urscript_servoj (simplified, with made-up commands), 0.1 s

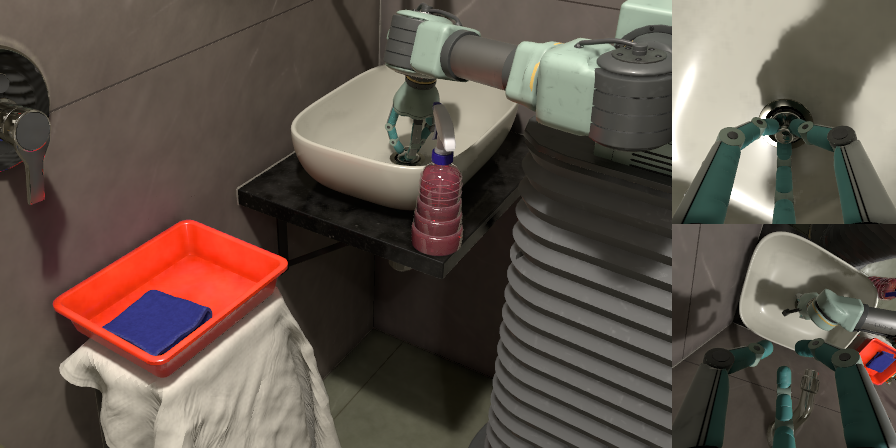R joints 123 19 -108 50 -111 133 70, 591 -201 1166, 0 0 -100, 0 100 0, 30, tips 0 -23 147, 20 12 147, -20 12 147. L joints 86 -12 -110 57 112 -81 166, 554 -123 772, 14 -1 -99, -31 -95 -4, 16, tips 0 16 146, 13 -8 147, -14 -8 147. Torso joints 306. Camera -185 1056 1482, 52 -66 -54, -79 -61 -1
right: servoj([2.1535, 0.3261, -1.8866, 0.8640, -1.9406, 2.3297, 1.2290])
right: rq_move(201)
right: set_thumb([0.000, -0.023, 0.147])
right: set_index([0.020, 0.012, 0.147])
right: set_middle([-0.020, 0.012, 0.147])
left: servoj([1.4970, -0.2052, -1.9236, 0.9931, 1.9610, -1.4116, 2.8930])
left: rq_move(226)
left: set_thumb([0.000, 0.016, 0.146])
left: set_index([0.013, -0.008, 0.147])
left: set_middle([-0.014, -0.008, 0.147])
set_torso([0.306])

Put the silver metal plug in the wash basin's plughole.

right: servoj([2.1532, 0.3255, -1.8869, 0.8630, -1.9405, 2.3298, 1.2284])
right: rq_move(200)
left: servoj([1.4844, -0.2116, -1.9259, 0.9775, 1.9535, -1.4059, 2.8850])
left: rq_move(254)
left: set_thumb([0.000, 0.011, 0.144])
left: set_index([0.005, -0.003, 0.143])
left: set_middle([-0.006, -0.004, 0.143])
